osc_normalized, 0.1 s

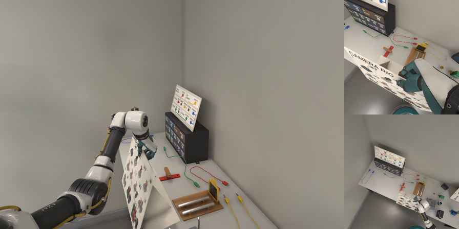R 670 -168 319, 6 52 -85, 63 -68 -37, 0, tips 16 41 125, 22 54 125, 5 53 126, -12 53 120, -27 51 109. Base. Camera -138 -572 824, 90 28 -33, 29 -96 -2

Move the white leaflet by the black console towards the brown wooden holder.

[0.008, 0.001, -0.040, 0.000, 0.001, 0.014, 1.00, 0.000, 0.000, 0.000, 0.000, 0.000, 0.000, 0.000, 0.000, 0.000, 0.000, 0.000, 0.000, 0.000, 0.000, 0.000, 0.000, 0.000, 0.000]
